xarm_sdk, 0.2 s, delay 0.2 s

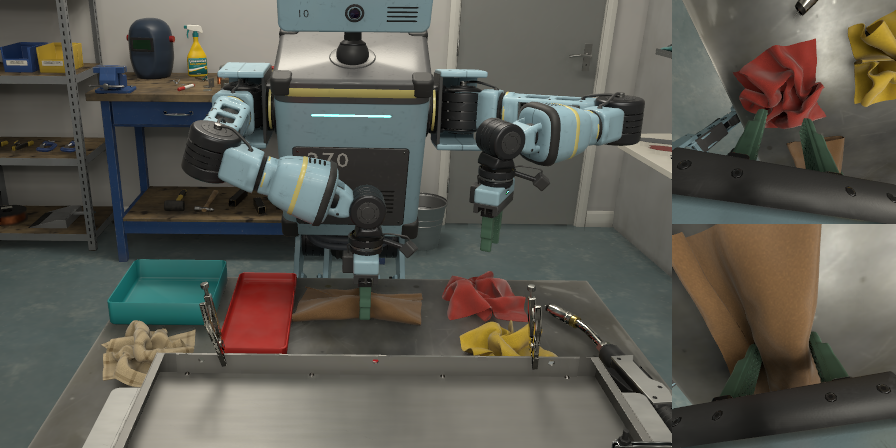R 403 36 17, 1 0 -100, 100 0 1, 55. L 348 282 139, 0 0 -100, 89 -46 0, 40. Base. Camera 1607 13 659, -93 -3 -36, -3 100 1
right.set_servo_cartesian([403.0, 35.7, 17.3, 179.6, -0.2, 90.2])
right.set_gripper_position(421)
left.set_servo_cartesian([347.9, 282.2, 139.4, 179.8, -0.1, 62.8])
left.set_gripper_position(308)
base.move(0.0, 0.0, 0.0)

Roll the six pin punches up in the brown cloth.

right.set_servo_cartesian([403.7, 35.3, 16.3, 179.6, -0.1, 90.2])
right.set_gripper_position(315)
left.set_servo_cartesian([348.1, 282.0, 139.0, 179.8, -0.1, 62.8])
base.move(-0.1, -0.1, 0.0)
